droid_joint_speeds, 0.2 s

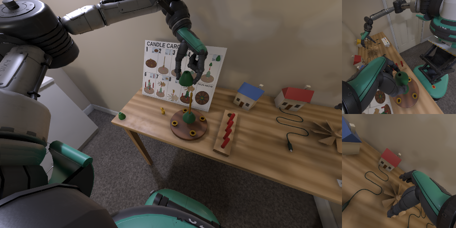R joints 101 75 -95 91 78 -52 20, 583 -419 132, 0 -1 -100, 100 0 0, 96, tips 15 -12 123, 21 106 124, 4 107 125, -13 107 122, -28 104 102. L joints 116 40 -101 78 146 -91 -51, 457 120 261, -40 6 -91, 14 99 0, 27, tips 15 -17 124, 15 -74 125, 6 -45 63, -10 -42 56, -22 -42 51. Torso joints 226. Base. Head 23 42. Camera 139 32 472, 58 29 -76, 38 -92 -6

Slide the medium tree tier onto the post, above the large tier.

[0.00, 0.00, 0.00, 0.00, 0.00, 0.00, 0.00, 0.00, 0.000, 0.000, 0.000, 0.000, 0.000, 0.000, 0.000, 0.000, 0.000, 0.000, 0.000, 0.000, 0.000, 0.000, 0.000, -0.08, 0.02, -0.02, 0.13, -0.08, 0.45, 0.35, 0.87, 0.000, 0.000, 0.000, 0.000, 0.000, 0.000, 0.000, 0.000, 0.000, 0.000, 0.000, 0.000, 0.000, 0.000, 0.000, 0.000, 0.000, 0.000, 0.00, 0.00, 0.00]
